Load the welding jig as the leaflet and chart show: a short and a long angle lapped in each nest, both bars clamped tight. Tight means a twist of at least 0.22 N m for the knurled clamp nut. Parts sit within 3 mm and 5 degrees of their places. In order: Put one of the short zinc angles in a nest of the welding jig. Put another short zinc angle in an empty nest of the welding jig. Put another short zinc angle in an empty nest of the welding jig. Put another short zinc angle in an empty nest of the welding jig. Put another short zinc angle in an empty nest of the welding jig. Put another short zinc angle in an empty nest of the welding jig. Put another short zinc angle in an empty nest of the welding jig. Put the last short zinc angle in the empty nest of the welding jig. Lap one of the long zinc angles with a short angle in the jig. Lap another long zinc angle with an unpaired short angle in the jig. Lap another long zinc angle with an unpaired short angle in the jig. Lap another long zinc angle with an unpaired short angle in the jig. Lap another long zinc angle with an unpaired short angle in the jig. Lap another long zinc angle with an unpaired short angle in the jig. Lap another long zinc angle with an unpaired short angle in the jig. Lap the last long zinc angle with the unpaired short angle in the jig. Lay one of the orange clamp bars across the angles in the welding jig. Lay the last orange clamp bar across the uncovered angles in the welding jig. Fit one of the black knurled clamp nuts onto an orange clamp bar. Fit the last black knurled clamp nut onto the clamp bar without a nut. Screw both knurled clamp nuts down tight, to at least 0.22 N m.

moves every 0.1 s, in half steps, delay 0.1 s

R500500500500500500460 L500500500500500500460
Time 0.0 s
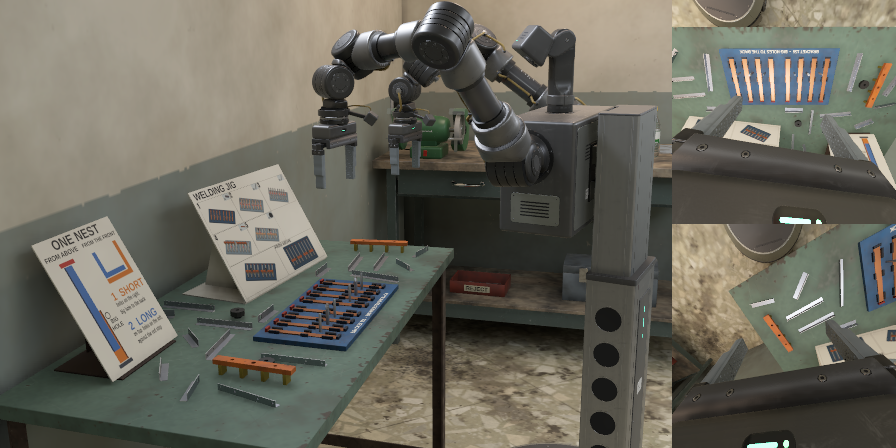C513 R541595791500600500447500415110e592515827 L494581684500600500447500415110e549503650

R500500500500500500460 L500500500500500500460
R500500500500500500460 L500500500500500500460
L502500501500500500460
L502500501500500500460
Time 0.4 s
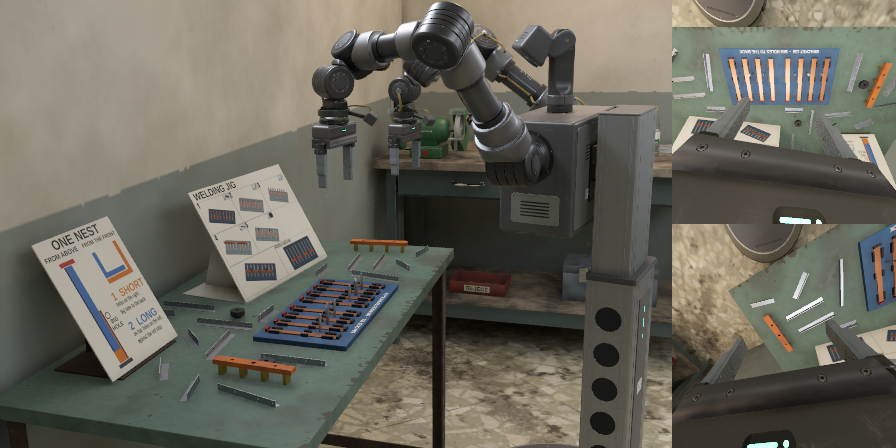C513 R541595791500600500447500415110e592515827 L494581684500600500447500415083e549503650

L500498500500500500460
R502498501500500500460 L500498500500500500460
R502500501500500500460 L500500500500500500469
R500500500500500500460
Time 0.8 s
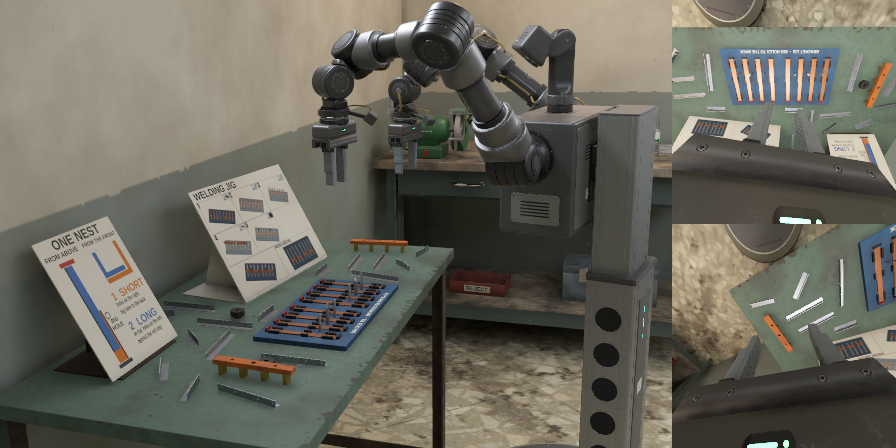C513 R541595791500600500447500415059e592515827 L494581684500600500447500415025e549503650

R500500500500500500465
hold
hold
hold
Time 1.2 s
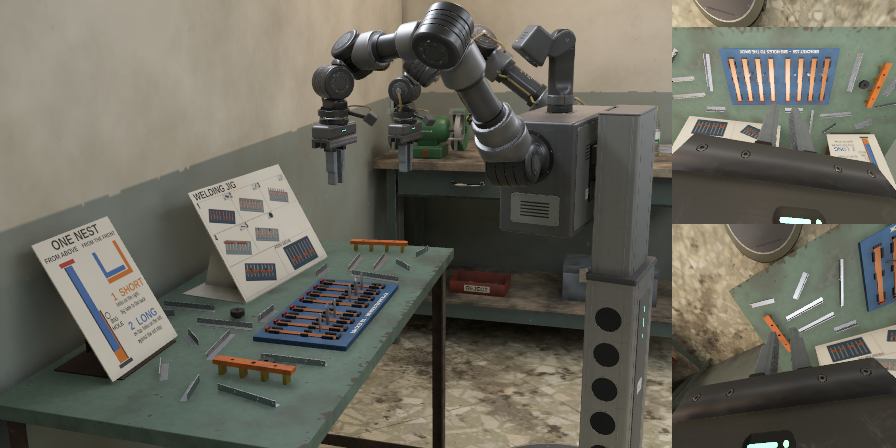C513 R541595791500600500447500415017e592515827 L494581684500600500447500415016e549503650

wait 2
B499500505
B499500512
B498500520
B497500528
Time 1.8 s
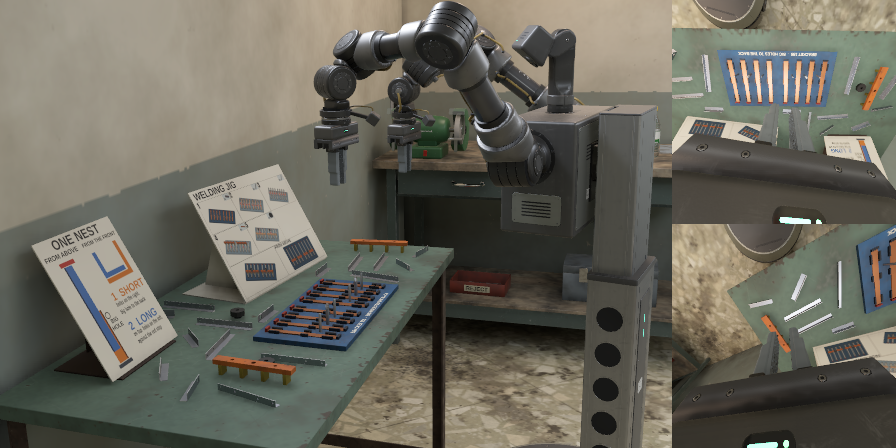C513 R540595788500600500449500414017e591515826 L496581681500600500448500414016e550503648

L501500496 B495500536
B494500543
R501498496 B494500550
L503498499 B494500556
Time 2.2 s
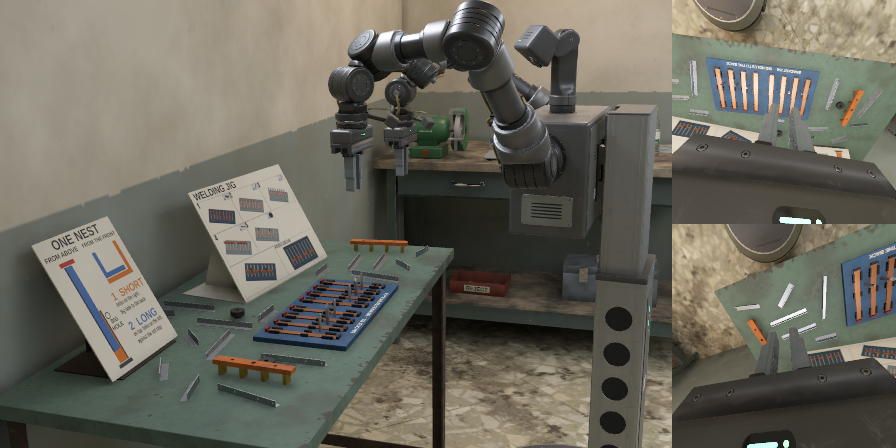C513 R537595775500600500459500409017e584515819 L506581663500600500459500409016e562503638

B493500562
B492499567
L503500497 B491499571
B491499574
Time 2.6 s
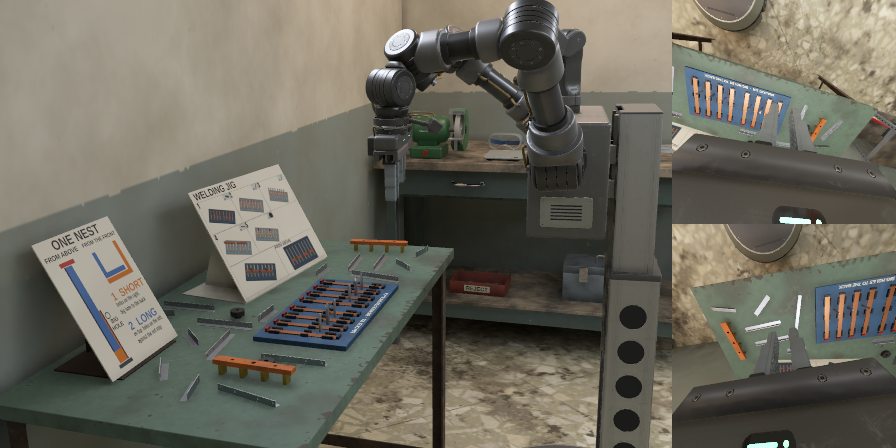C513 R534595752500600500477500403017e573515805 L526581636500600500477500403016e585503624

B490499578
R500500500 B490499580
B490499583
L502498501 B490499582
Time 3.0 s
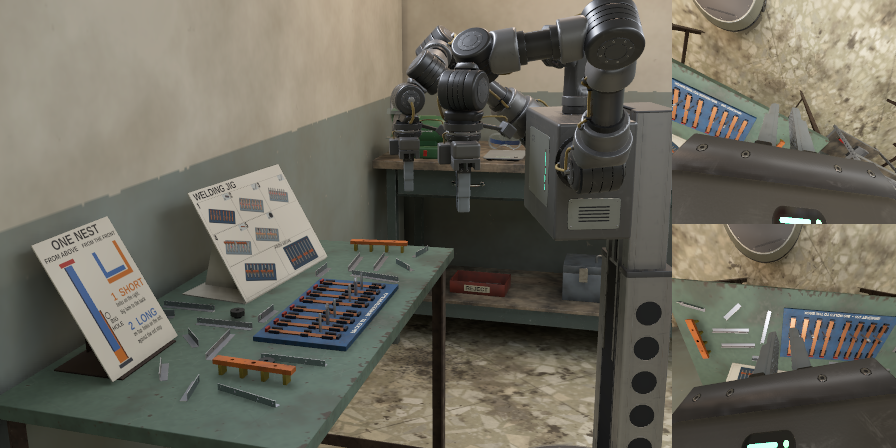C513 R538595724500600500501500400017e564515785 L558581609500600500501500400016e618503611

B490499582
B490499582
B490499581
B490499577
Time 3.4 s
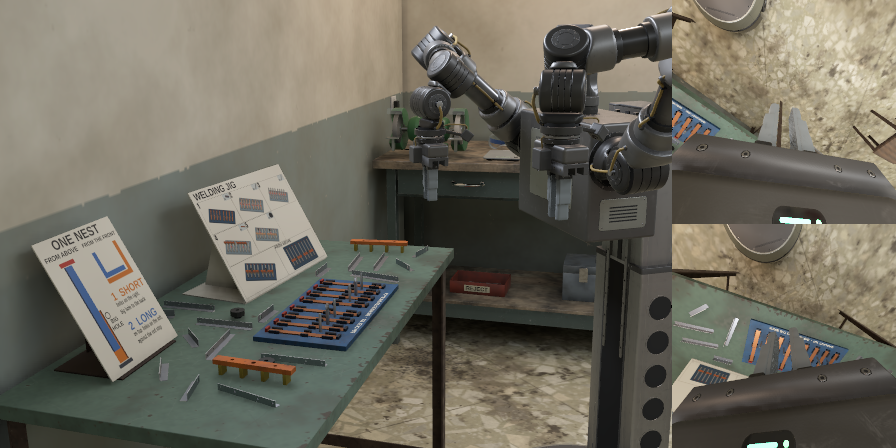C513 R550595697500600500526500403017e559515762 L597581590500600500526500403016e654503607

B491499574
B492499571
B492499567
R499500502 B492499561
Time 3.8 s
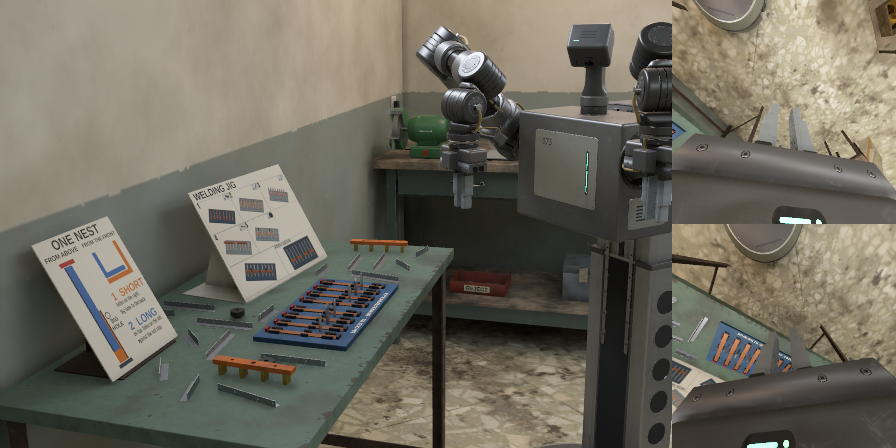C513 R565595675500600500546500411017e559515741 L635581582500600500546500411016e688503612

B493499555
B495499549
L497500503 B495500542
B496500535
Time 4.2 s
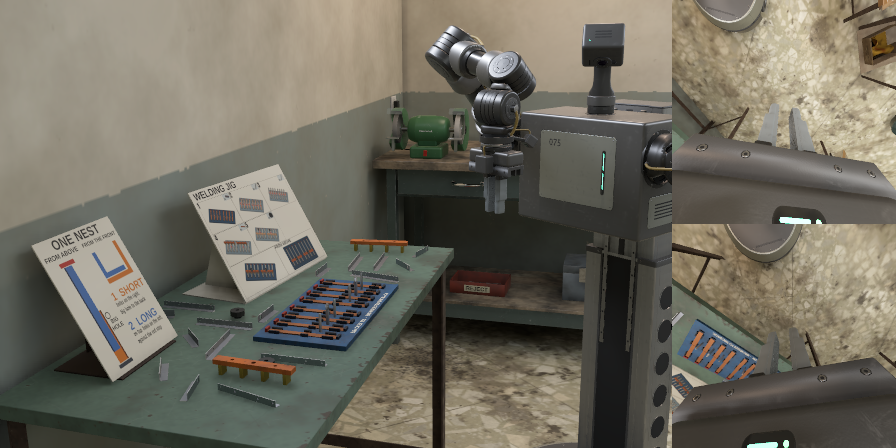C513 R579595663500600500560500420017e563515725 L663581582500600500560500420016e712503620

R497500503 L496500500 B497500528
B498500521
B498500513
R497500501 L496498500 B500500505
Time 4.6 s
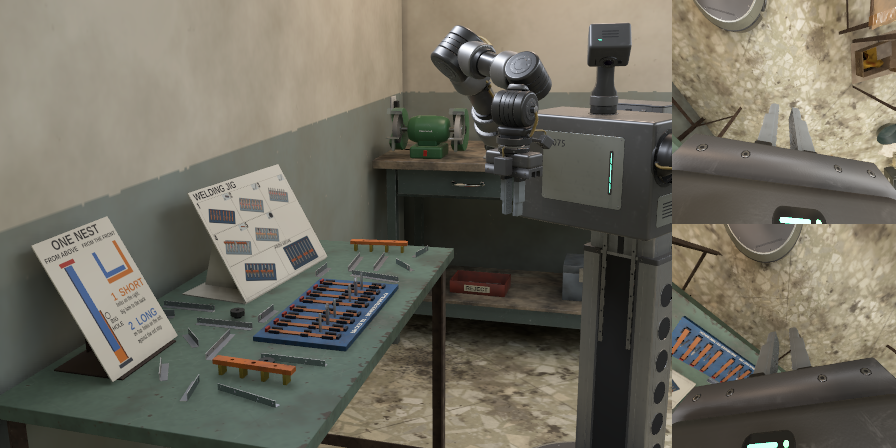C513 R586595657500600500566500425017e566515717 L676581583500600500566500425016e723503626

B505500500
B513500499
B522500500
B530500501
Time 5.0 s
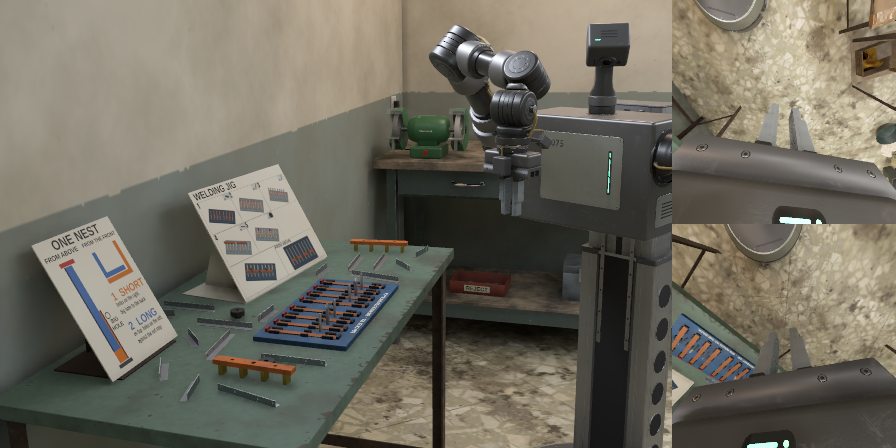C513 R584594656500600500566500425017e564515715 L674580582500600500566500425016e722503624

B538500502
B546500502
B552500502
B556500501
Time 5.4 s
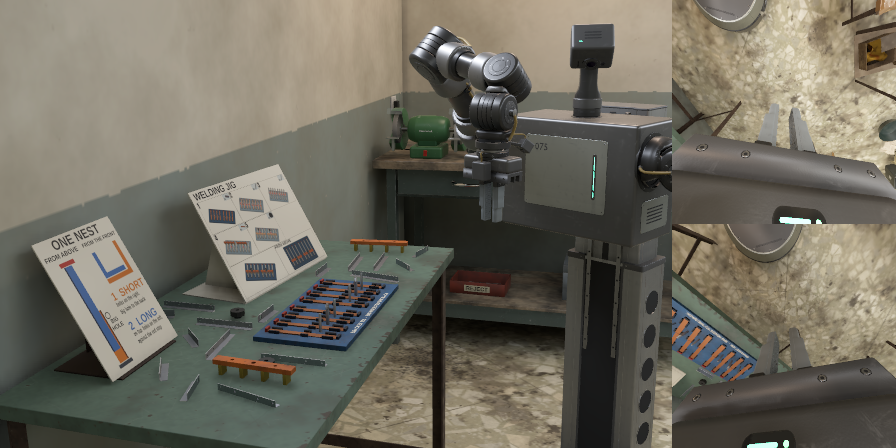C513 R571595643500600500566500425017e552515705 L660580569500600500566500425016e710503614

B562500501
B566500501
B568500501
B570500500
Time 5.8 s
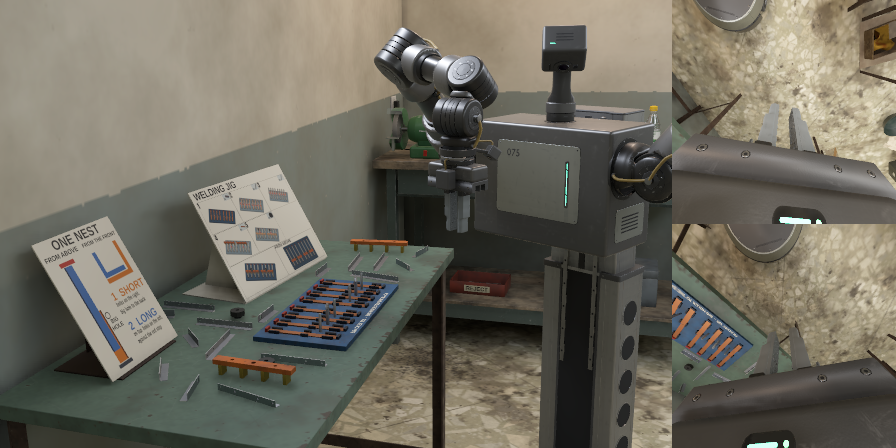C513 R550595625500600500567500425017e532515687 L640580551500600500567500425016e690503596

B570500500
B569500500
B567500500
B566500500
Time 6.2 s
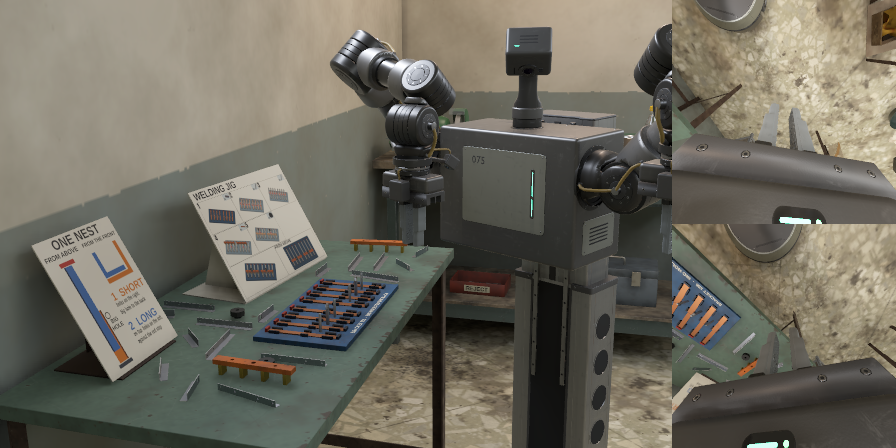C513 R527595604500600500567500425017e510515667 L617581531500600500567500425016e668503576

B560500501
B556500501
B550500500
B544500500
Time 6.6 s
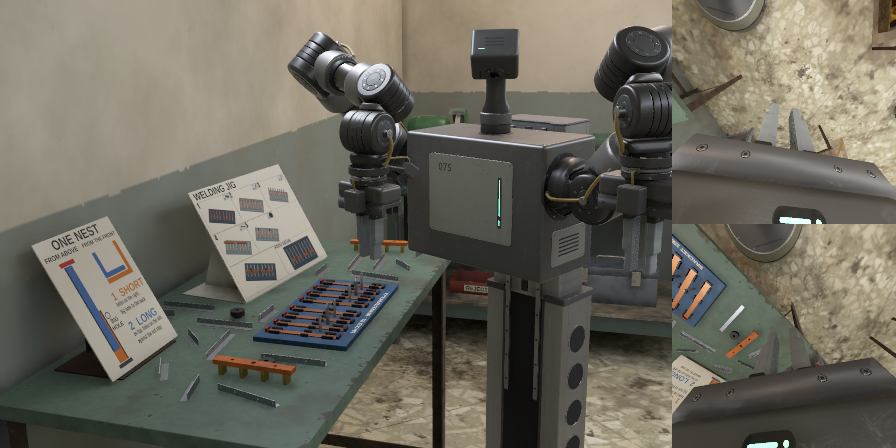C513 R508595587500600500567500426017e490515649 L598581513500600500567500426016e648503558

L503498503 B536500500
B528500500
B521500500
B512500500
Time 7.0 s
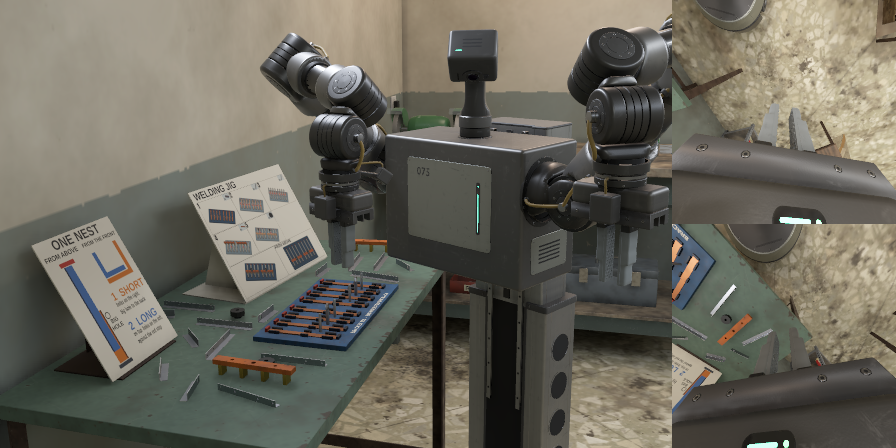C513 R497595577500600500567500426017e477515637 L587581503500600500567500426016e636503547

B504500498
B500500493
B499500485
B500500477
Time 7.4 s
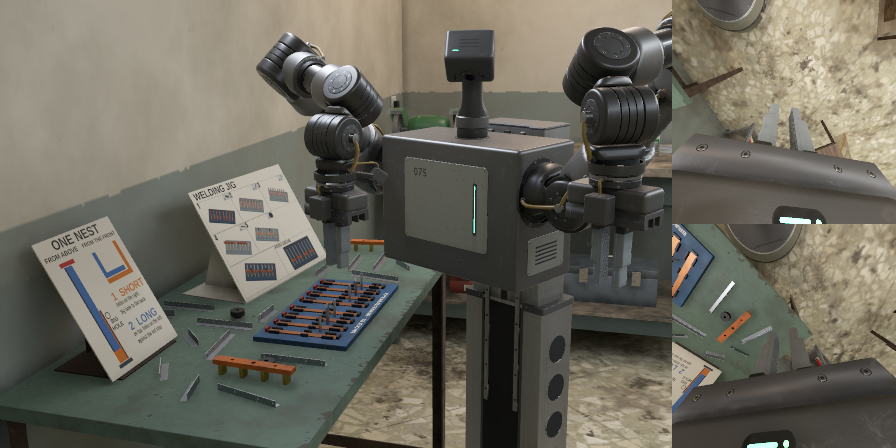C513 R495595577500600500566500425017e475515636 L585581502500600500566500425016e633503545

L494500500 B500500469
R494502500 B500500463
B501500456
B501500449
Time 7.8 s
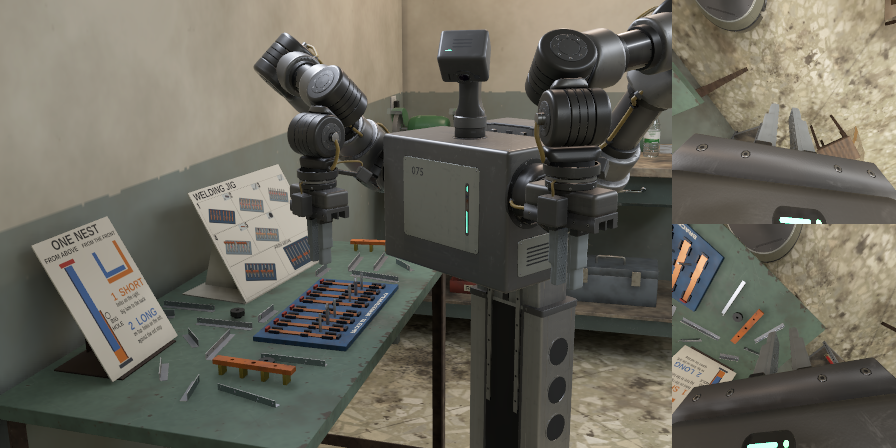C513 R487595584500600500558500419017e473515644 L569581502500600500558500419016e623503540

L497500501 B501500443
B501500438
R499500504 B501500433
B501500428
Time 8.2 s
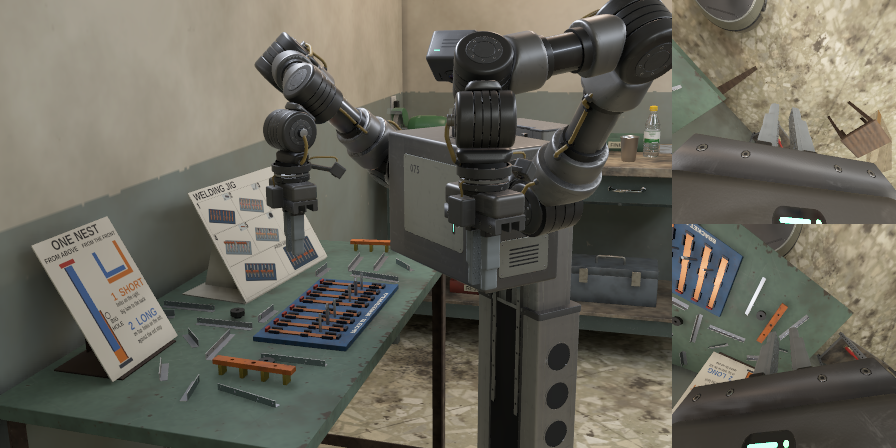C513 R475595601500600500543500410017e472515661 L540581505500600500543500410016e601503533

B501500424
L500498504 B501500421
B501500419
L499498502 B501500417
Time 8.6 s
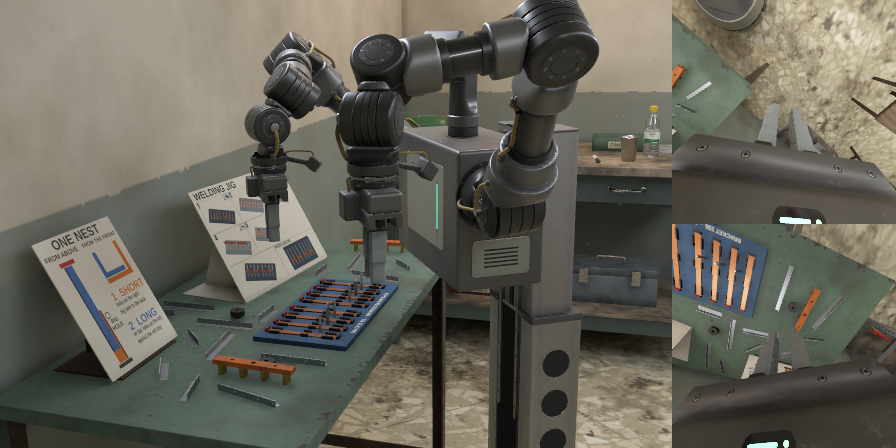C513 R463595625500600500521500402017e474515684 L505581516500600500521500402016e571503530

R499500502 B501500418
B501500418
B501500418
B501500420
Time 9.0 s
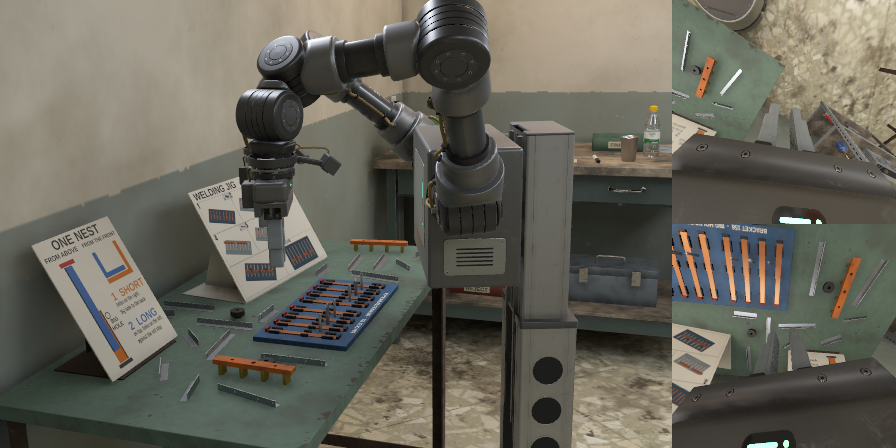C513 R457595653500600500496500400017e483515708 L470581538500600500496500400016e538503534

B502500421
B502500425
B501500430
B501500433
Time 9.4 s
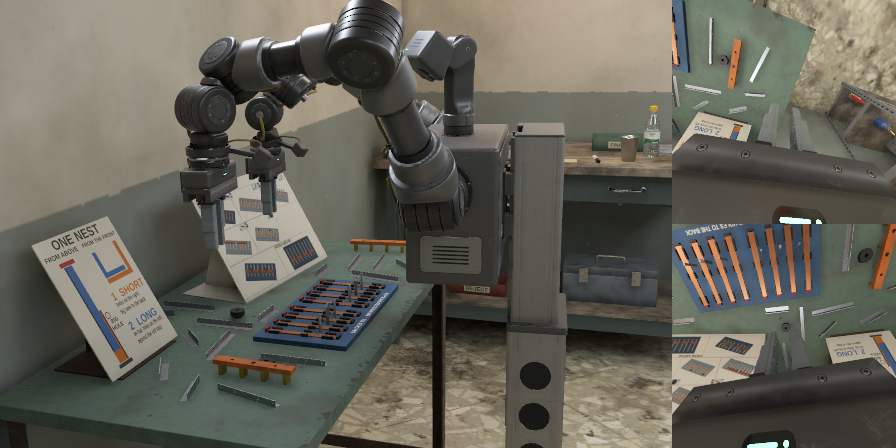C513 R458595680500600500473500404017e496515727 L444581565500600500473500404016e509502546

R503498499 B501500440
R501498498 B501500445
L501500498 B500500451
B500500457
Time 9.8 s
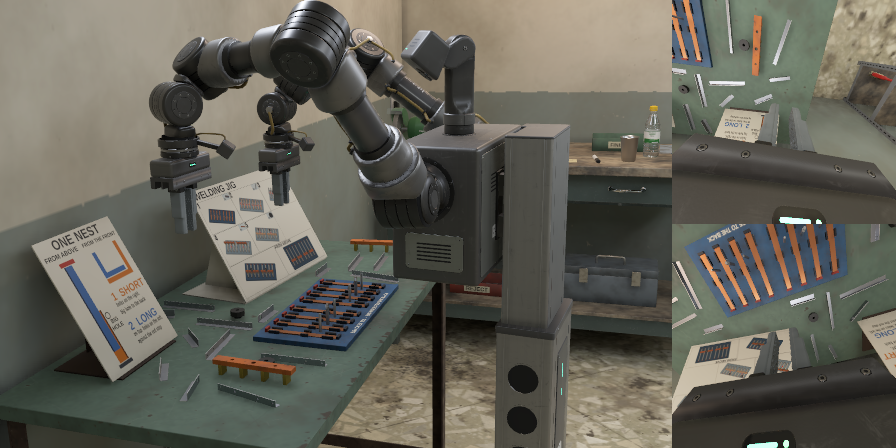C513 R463595700500600500456500410017e509515740 L429581589500600500456500410016e488502559

L503500497 B501500465
R501500498 B501500472
L501500498 B500500480
B500500488
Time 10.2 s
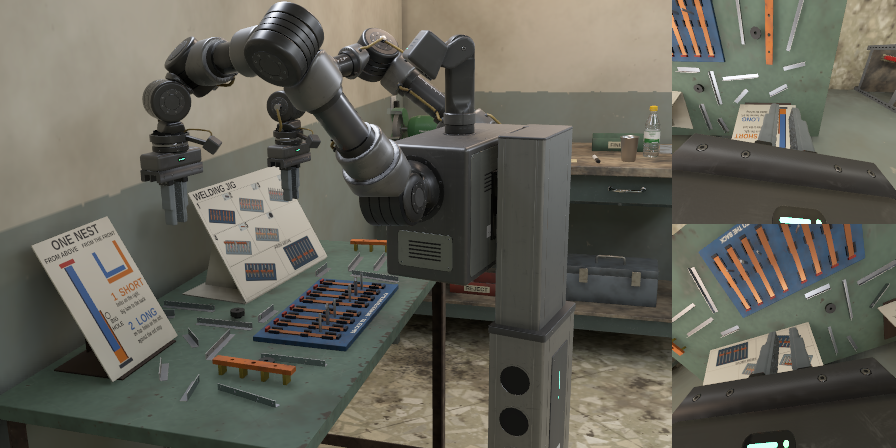C513 R468595711500600500447500415017e519515747 L422581604500600500447500415016e478503569

R501498496 L501500496
hold
hold
R500500500
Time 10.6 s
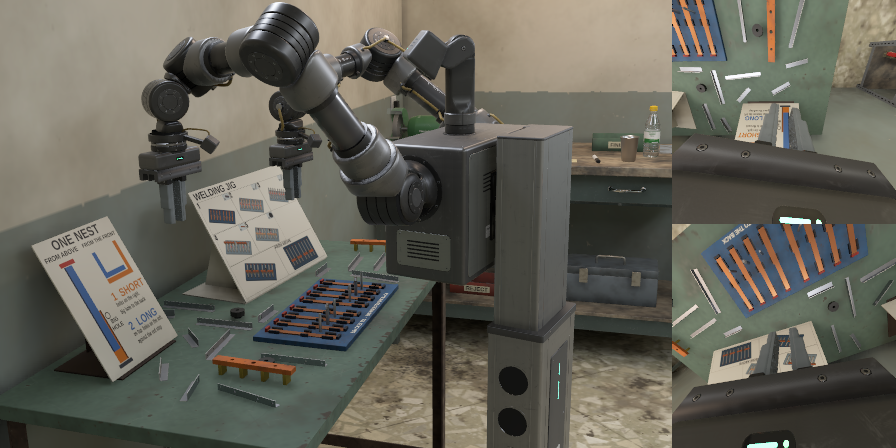C513 R469595712500600500446500416017e520515748 L422581605500600500446500416016e476503571

hold
hold
hold
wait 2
L501500496500498500500
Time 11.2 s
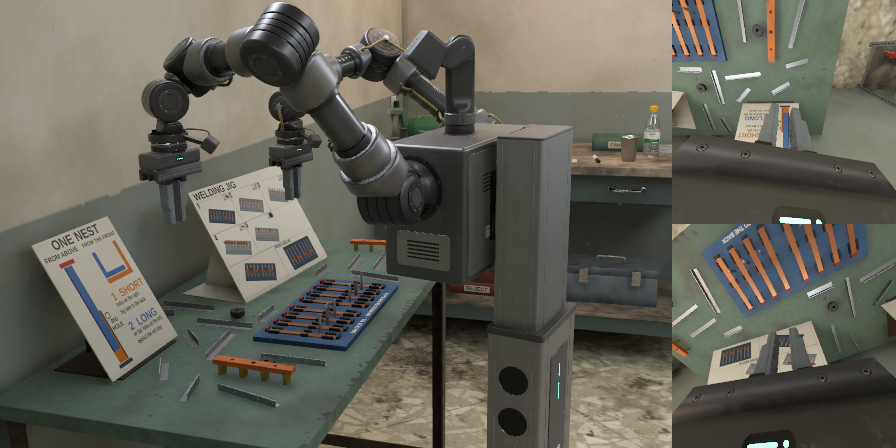C513 R468595712500600500446500416017e520515747 L422581605500600500446500416016e476503571

L502502490502496501500
L503504482504494500500
L504506474506490500500
L506508468509488499500
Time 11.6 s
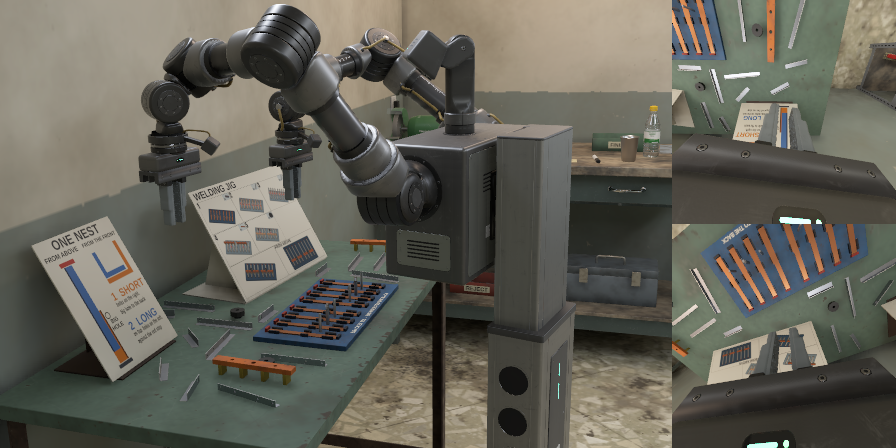C513 R468595712500600500446500416017e520515747 L422581603500600501448501414016e477504568

L508512464511486500500e520522456
L510518463513484499500e522526451
L513524462513482499500
L513530462516482498500
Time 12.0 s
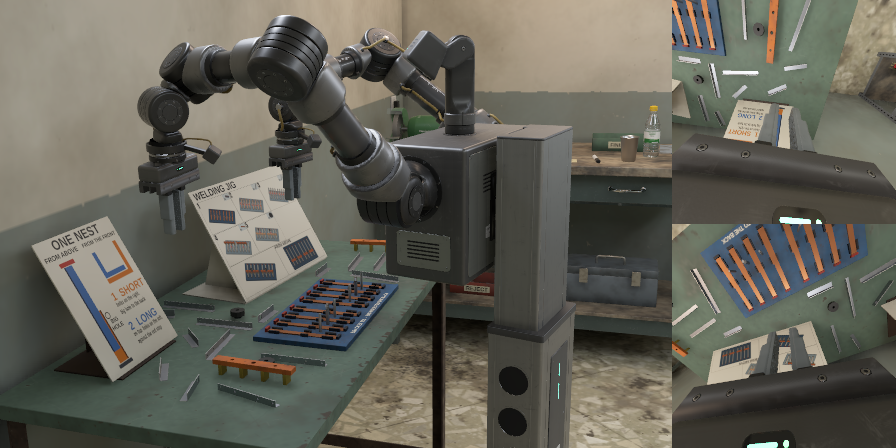C513 R468595712500600500446500416017e520515747 L423584596500600509457508410016e480508559

L515538463517482496500
L515546467519480495500
L517552479520482493500
L517558490523484492500
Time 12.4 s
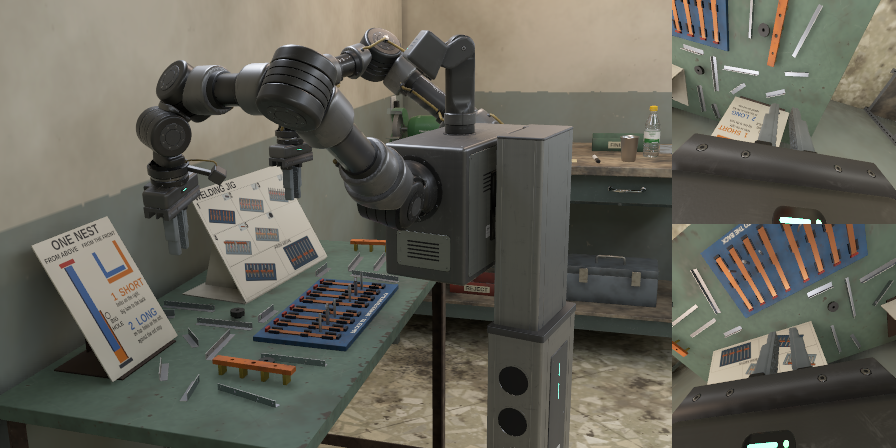C513 R468595711500600500446500416017e520515747 L426591589500598521469520407016e484520546

L519564501523486490500
L517568516522488487500
L516568530522492487500e485590466
L514568546523496485500e474600473
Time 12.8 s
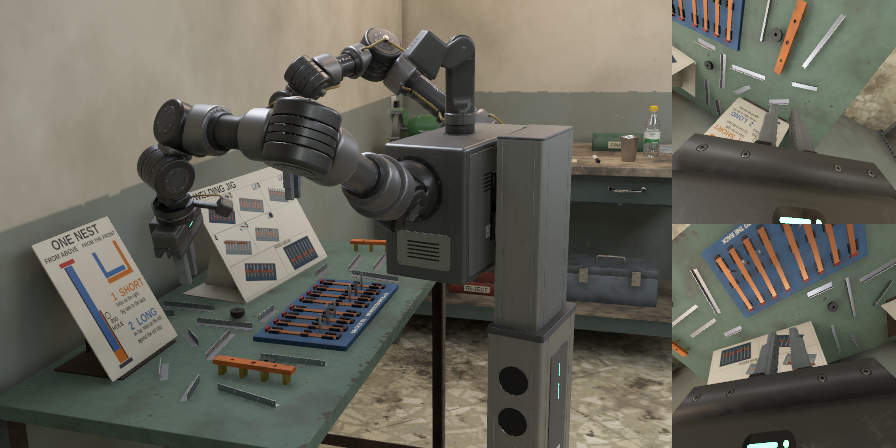C513 R468595711500600500446500416017e520515747 L430604589504593537481537409016e485536535

L514564562523500485500e465600484
L515562575520504487500e459596494
L515552586518508488500e449592508
L515544597516512487500e439586519
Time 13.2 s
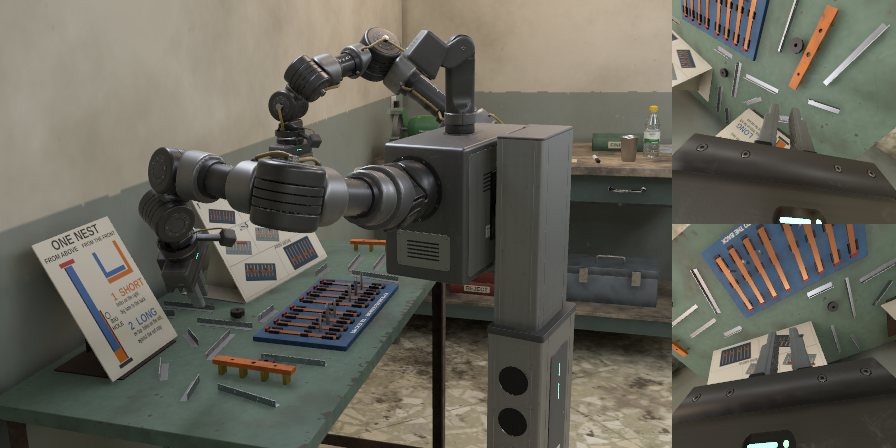C513 R468595711500600500446500416017e520515747 L433617600512585551486553416016e478556531

L516534601513514490500e434572532
L519526604510518491500
L520516605507520494500
Re500500500 L524512602501522496500e426530561
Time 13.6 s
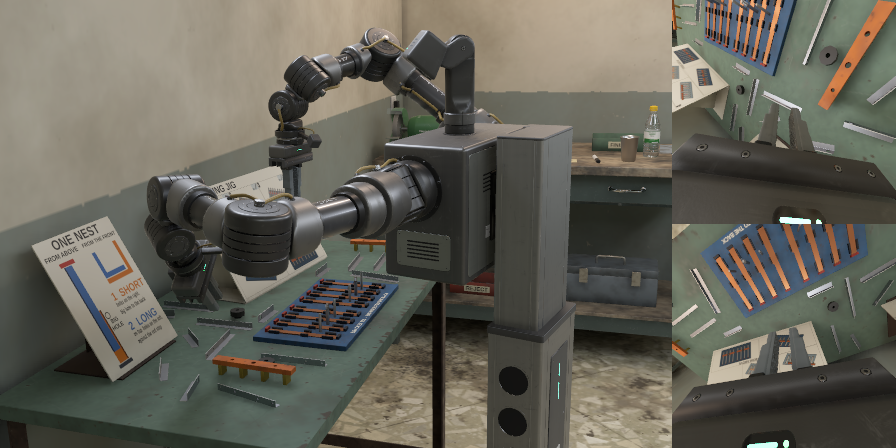C513 R468595711500600500446500416017e520515747 L436625620524578557483562423016e465572538

L522504595497522501500e429510564
L521498588492522503500e428492572
L522496575487522506500e429482575
L517496561486520509500e443472572
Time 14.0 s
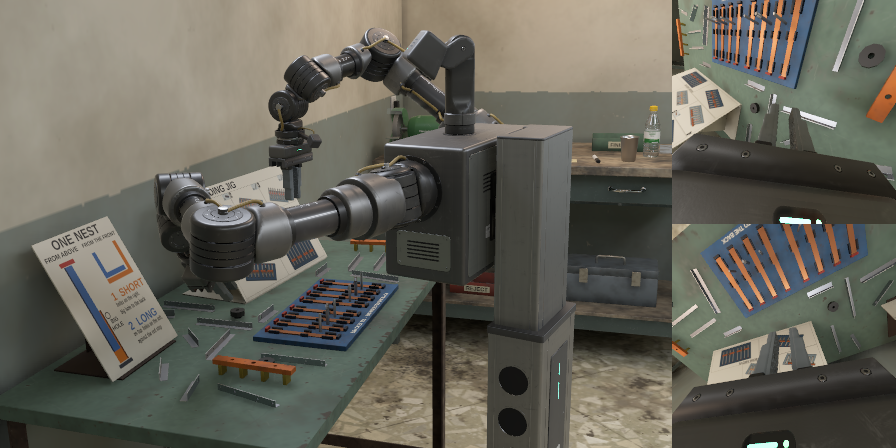C513 R468595711500600500446500416017e520515747 L440627640533579552472561426016e450575551

L513494548483518510500e449460568
L509494536481516514500e459452565
L505492526479514515500e466444564
L500490517478512517500e474440561
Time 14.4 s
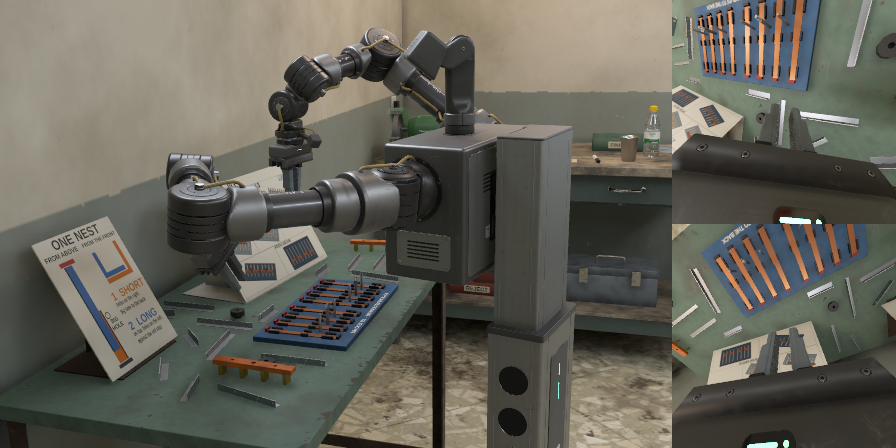C513 R468595712500600500446500416017e520515747 L443626650533587537458549424016e439568566

L492486510477510519500e480438555
L488484504478508522500e489432549
L486484497481504520500e497434544
L485482494481504520500e501436541
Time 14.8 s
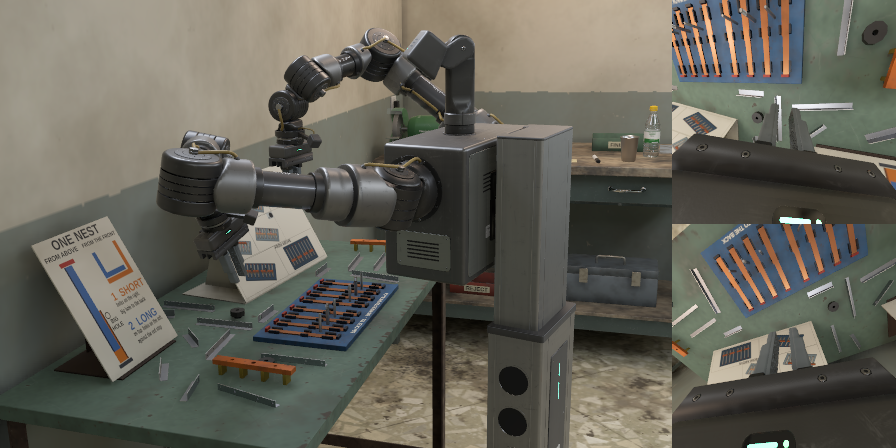C513 R468595712500600500446500416017e520515747 L442623653523595521447530421016e435555577

L482480491482502519500e505440536
L482480491484502517500e507446531
L483482489485500516500e508452523
L486484488488500514500e509458525
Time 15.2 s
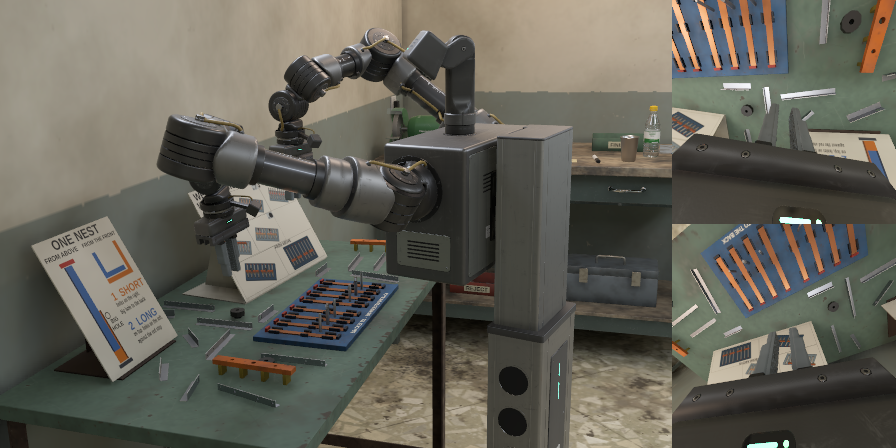C513 R468595712500600500446500416017e520515747 L438620651511599509442513419016e436543584

L487484488490498513500e510464517
L488486491492498510500e508472512
L491490494495500507500e505482509
L496496499497500503500e502490505
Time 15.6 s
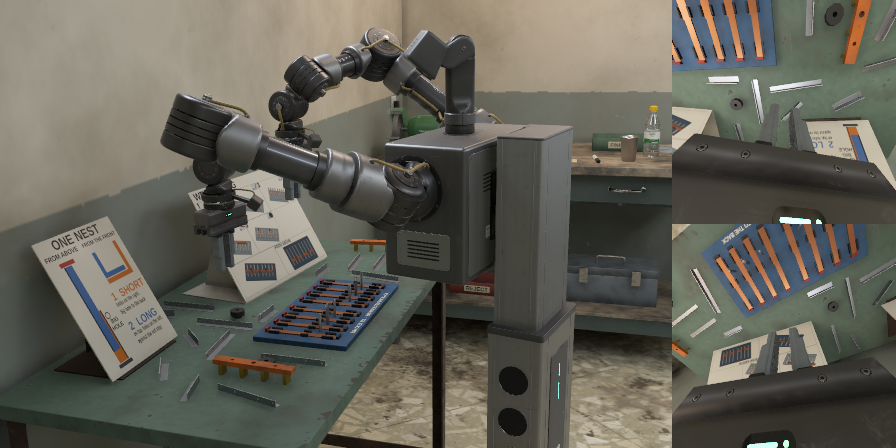C513 R468595712500600500446500416017e520515747 L436616649502600501442502418016e438535588

L498498499
hold
hold
hold
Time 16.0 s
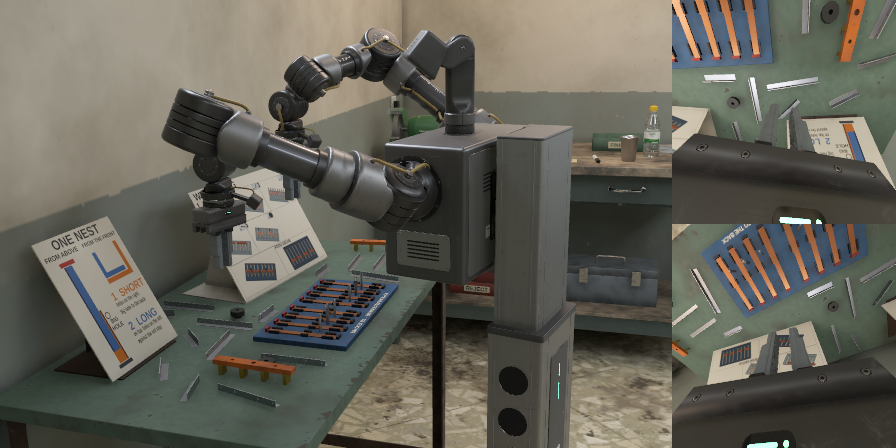C513 R468595712500600500446500416017e520515747 L435616648500600500442500418016e438534589

R508506507500504500500 L495506507500498500500
R518514520500510500500e511496526 L484516519500494500500e497494525
R542536547500522500500e524500559 L456536545500486500500e487498555
R565556575500534500500 L431556569499476502500e476514583
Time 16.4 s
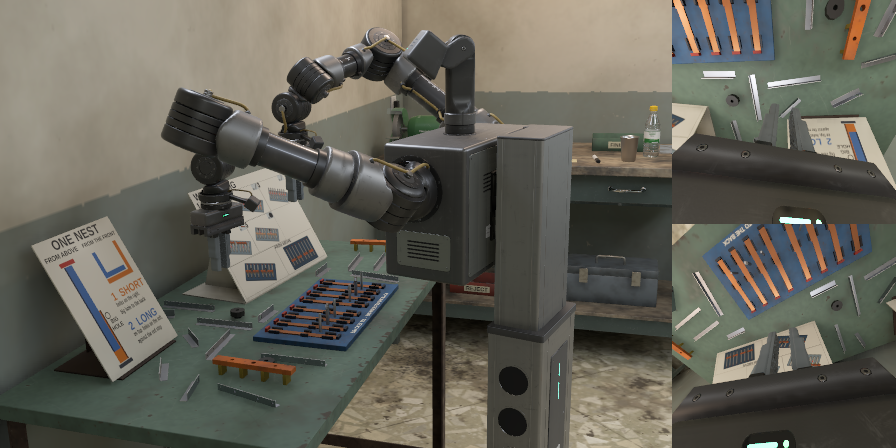C513 R471597714500600500442500418017e521515750 L432618651500600500445500417016e438534591

R584574596500546500500 L412574590499468502500e463546604
R591582605498550499500 L402578601500466500500
R593584606500552500500 L399568602502466501500
R596584605500552500500 L398554599501464503500
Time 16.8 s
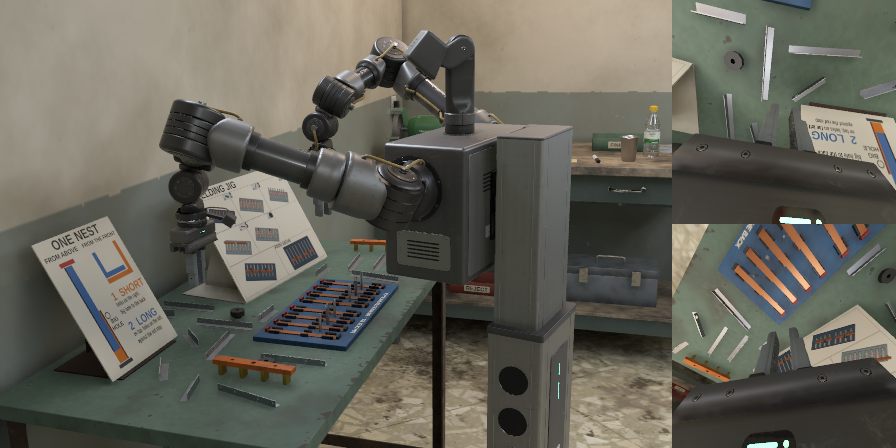C513 R488612733500600500420500441017e528520772 L415632669501600499464500407016e432541610

R599580602500552500500e570554605 L403532597501464503500
R598580604500552500500e577554598 L412520592501468503500
R598578606500552500500e587558591 L430530573501476503500
R596570605501550498500e599558587 L455548547501484503500
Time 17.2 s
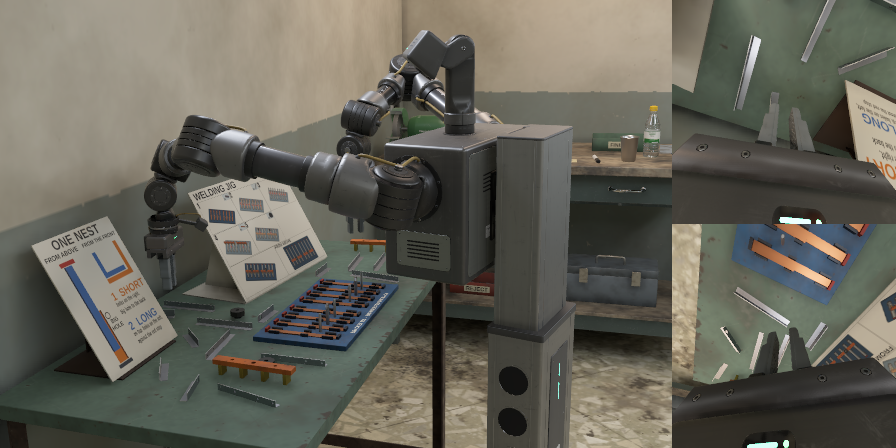C513 R508629754499600500403499474017e542532794 L396639688501600500486500401016e431551637

R595548602501550498500e617548575 L477558521e501562541
R596526601501552498500e634538564 L491556505
R597510601500552500500e648532550 L499542497
R597502603502552501500e655532538 L500520500
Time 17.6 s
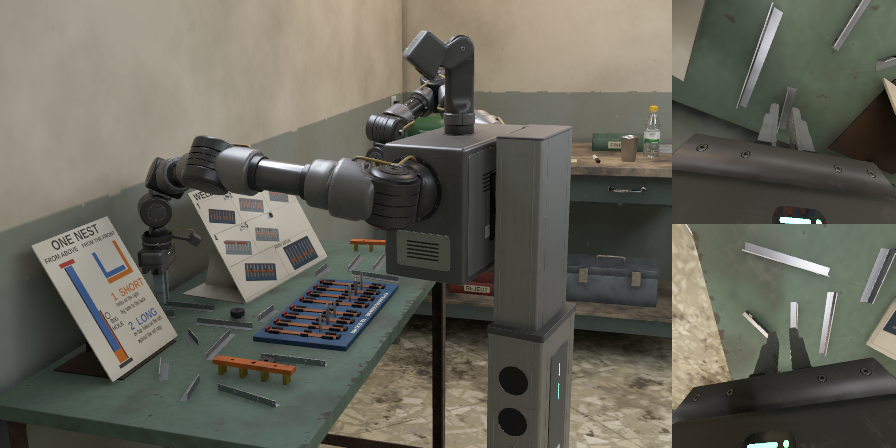C513 R527638776500600500401500510017e566543810 L391650692500600500491500400016e433562649

R596502605502552501500e653534522
R590508598501548498500
R573526581501540498500
R551546555501528498500 L499500497
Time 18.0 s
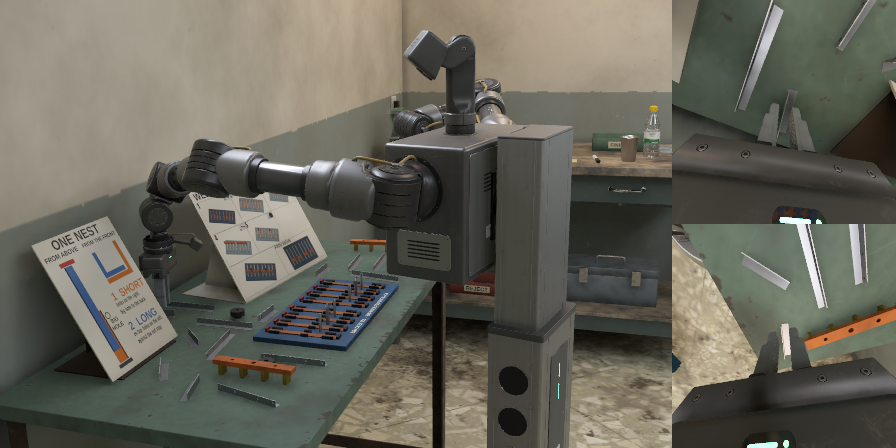C513 R546639796500600499410500544017e597550816 L392652692500600500491500400016e432564648

R527558530
R507556514503504499500
R499538504
R498520499
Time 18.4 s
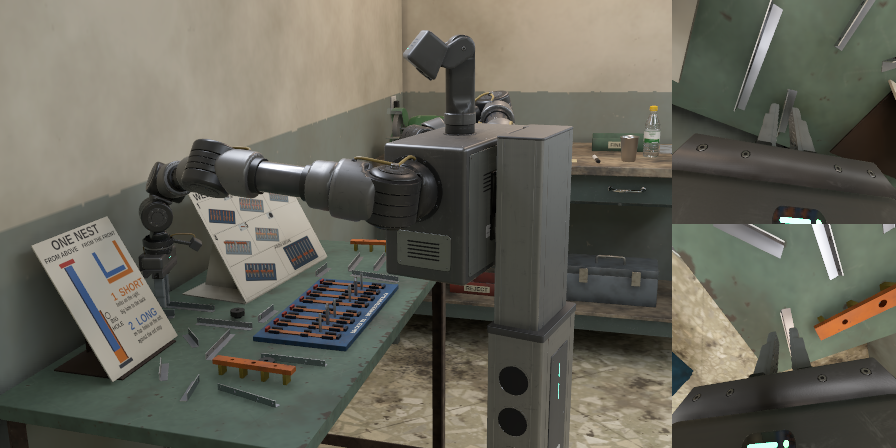C513 R551650802500600500415500552017e605559817 L391652692500600500491500400016e432564648

hold
hold
hold
hold
R500508500499502502500 L500510500498498499500
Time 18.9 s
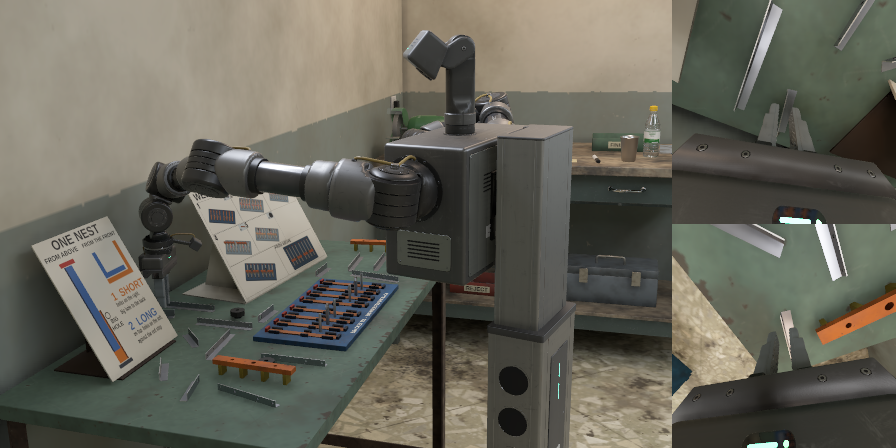C513 R551652802500600500415500552017e604560817 L391652692500600500491500400016e432564648

R500516500 L498518499
R502522501 L499522502
R499520502 L499520502
R500514500 L500516500
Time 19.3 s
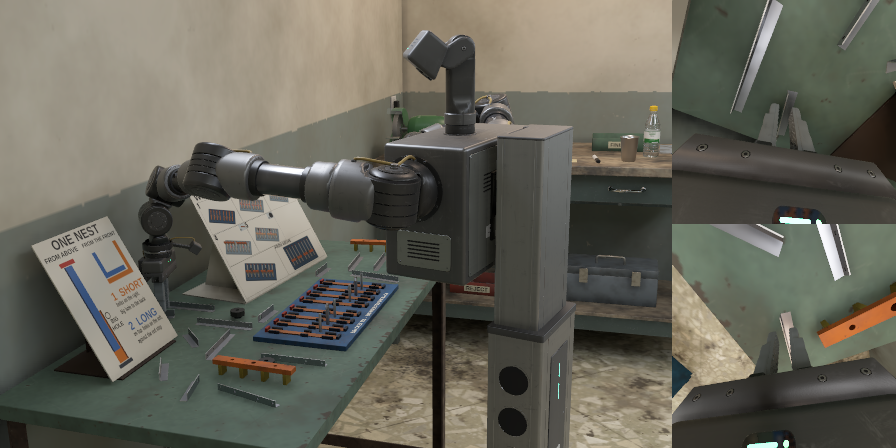C513 R551655802500600500415500553017e605561817 L391655692500600499492499400016e433566650

R498508499 L500508500
L500502500
hold
hold
